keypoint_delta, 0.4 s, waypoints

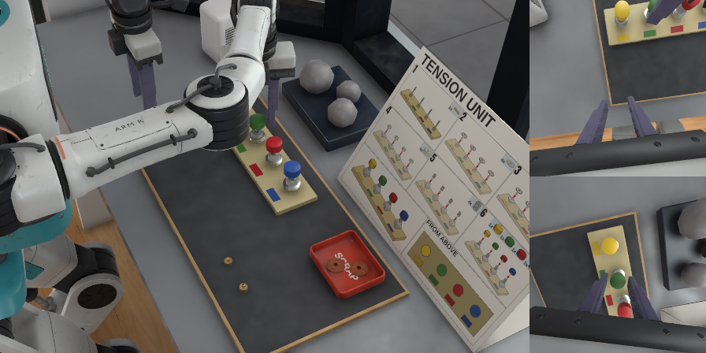R -8 987 1062, 0 100 1, 99 0 12, 42. L -218 942 1075, 0 100 0, 46 0 -89, 42. Base. Camera 1066, 0 73 68, 100 -1 0

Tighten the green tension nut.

R500484500500500500500500500 L500500501501500498502501498 B500500500
